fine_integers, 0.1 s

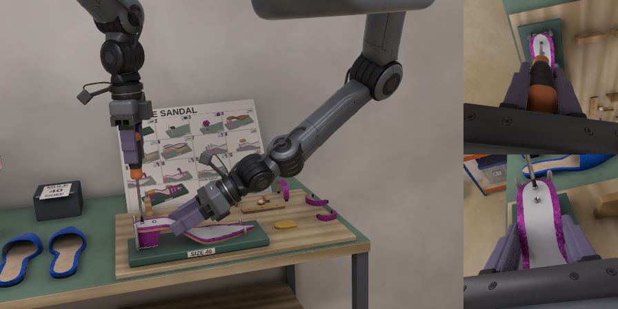R 411 41 78, 55 70 -45, 79 -62 0, 54. L 455 100 242, 0 0 -100, 57 -82 0, 30. Base. Camera -415 716 504, 67 -70 -25, -74 -67 -7
41107,4071,7780,-21078,-10312,-12962,5449,45531,9985,24189,-29985,-9349,-31,2976,0,0,0

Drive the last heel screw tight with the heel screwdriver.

41092,4088,7805,-21067,-10320,-12955,4984,45501,10074,23842,-31340,-2228,-175,2199,-1,6,1
